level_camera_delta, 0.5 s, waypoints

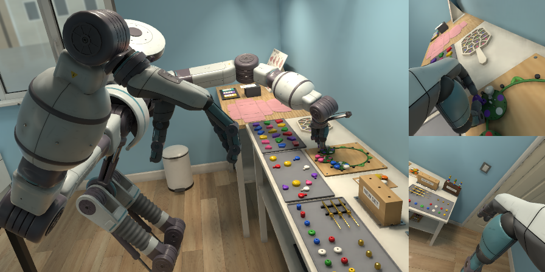R -55 247 543, 0 100 0, 99 0 -15, 119, tips 21 -14 152, 30 130 154, 6 130 155. L 436 668 1356, -1 100 1, 0 1 -100, 6, tips 24 -38 133, 27 -74 136, 8 -56 79. Camera 1546, -5 37 93, 99 13 0

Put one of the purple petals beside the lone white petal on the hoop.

R500500500t500500500i500500500m500500500 L500504500500500500494t501492497i501507497m500500500
